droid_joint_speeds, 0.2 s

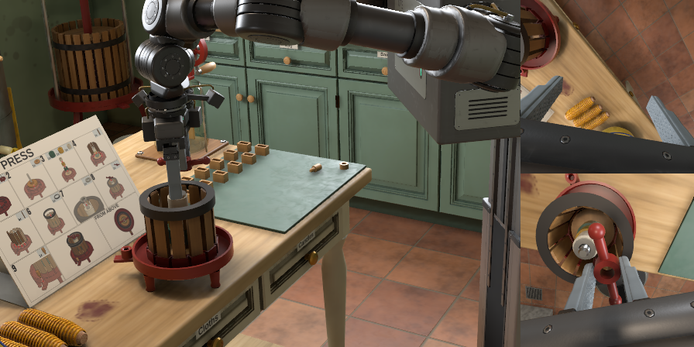R joints 102 13 -114 84 -70 14 -8, 577 -139 248, 0 0 -100, -22 -98 0, 32. L joints 110 14 -113 80 -76 22 155, 594 152 331, 0 0 -100, 0 100 0, 110. Torso joints 850. Base. Camera 573 1552 916, -8 -92 -39, -99 12 -6

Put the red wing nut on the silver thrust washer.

[-0.05, -0.31, -0.05, -0.45, 0.02, 0.10, -0.20, 1.00, 0.00, -0.01, 0.00, 0.00, -0.01, 0.00, 0.01, 0.00, 0.000, 0.000, 0.000, 0.00]
